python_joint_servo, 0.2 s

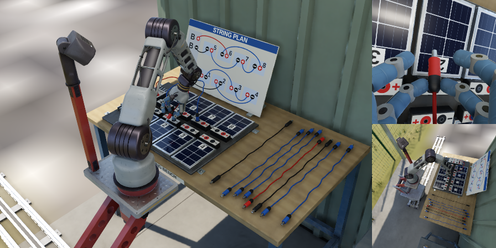R joints -22 44 102 32 50 -107, 668 293 134, -32 31 -90, -20 90 38, 43, tips 18 -29 147, 18 30 147, -18 14 145, -18 -14 145. Torso joints 513. Camera -415 -1007 1267, 55 60 -58, 71 -70 -6
arm.servo_j([-0.390, 0.772, 1.777, 0.562, 0.871, -1.872])
arm.gripper.move(0.043)
arm.move_thumb(0.018, -0.029, 0.147)
arm.move_index(0.018, 0.030, 0.147)
arm.move_middle(-0.018, 0.014, 0.145)
arm.move_ring(-0.018, -0.014, 0.145)
torso.move(0.513)

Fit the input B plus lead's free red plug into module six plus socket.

arm.servo_j([-0.408, 0.670, 1.925, 0.751, 0.577, -2.006])
arm.move_middle(-0.018, -0.004, 0.136)
arm.move_ring(-0.018, 0.004, 0.137)
